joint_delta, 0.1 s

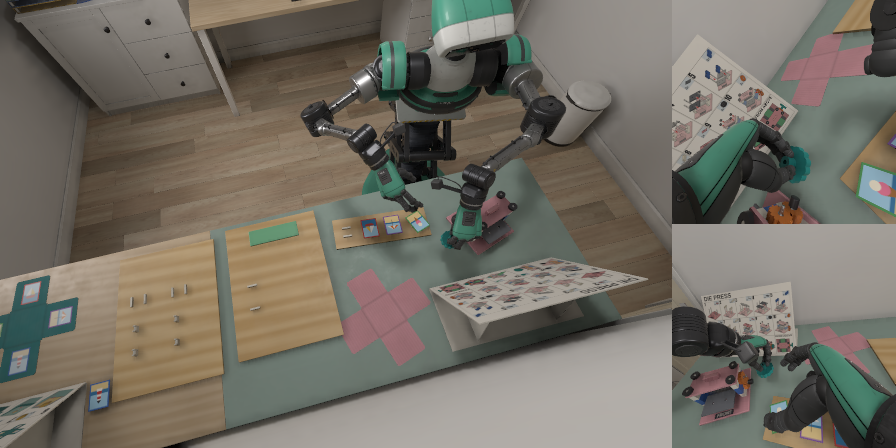R joints 75 60 -35 103 93 -70 52, 562 -182 219, -6 71 -70, 100 3 -5, 74, tips 15 2 124, 23 91 126, 6 91 125, -10 40 66, -22 40 59. L joints 112 4 -92 58 75 -73 46, 659 -57 104, -9 5 -99, -98 17 10, 9, tips 16 -35 124, 24 -58 125, 7 -60 126, -10 -41 56, -22 -42 51. Torso joints 175. Base. Camera 1041 -394 1021, -43 -2 -90, 3 100 -4

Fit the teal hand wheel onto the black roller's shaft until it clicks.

R487445500441515551504499t500500500m500500501r500500500l500500499 L499555529531533542512491t503480493i498509497m499511495r500498499l500500500 B500500500
